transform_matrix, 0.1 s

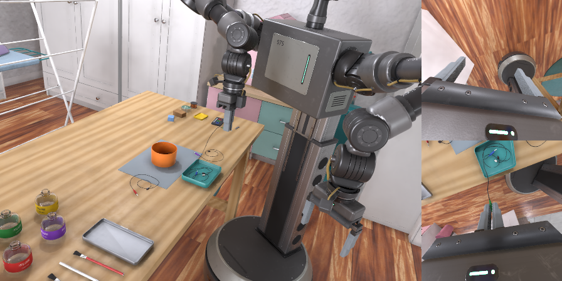R 403 39 247, 3 8 -100, -91 -42 -6, 5. L 414 479 160, 0 0 -100, 0 -100 0, 110. Base. Camera 1038 774 693, -55 -70 -46, -82 55 13
right matrix: 0.422 -0.906 0.031 0.403 -0.905 -0.418 0.084 0.039 -0.063 -0.064 -0.996 0.247; gripper: 0.005
left matrix: 1.000 0.000 0.000 0.414 0.000 -1.000 -0.001 0.479 0.000 0.001 -1.000 0.160; gripper: 0.110
base: 0.000 0.000 0.000

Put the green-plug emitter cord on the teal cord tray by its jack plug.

right matrix: 0.414 -0.910 0.032 0.401 -0.908 -0.410 0.083 0.040 -0.062 -0.063 -0.996 0.243; gripper: 0.000
